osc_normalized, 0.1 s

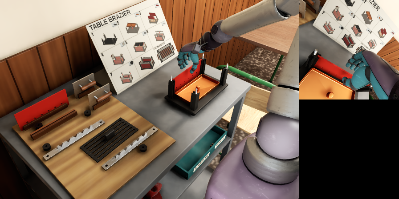R 525 -238 105, 4 -2 -100, 100 0 4, 31, tips 15 24 124, 21 69 126, 4 70 125, -12 70 121, -28 72 109. Base. Camera -28 526 738, 54 -53 -65, -71 -71 0

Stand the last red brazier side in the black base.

[-0.024, 0.000, 0.049, -0.011, 0.008, -0.090, 0.36, 0.000, 0.000, 0.000, 0.000, 0.000, 0.000, 0.000, 0.000, 0.000, 0.000, 0.000, 0.000, 0.000, 0.000, 0.000, 0.000, 0.000, 0.000]
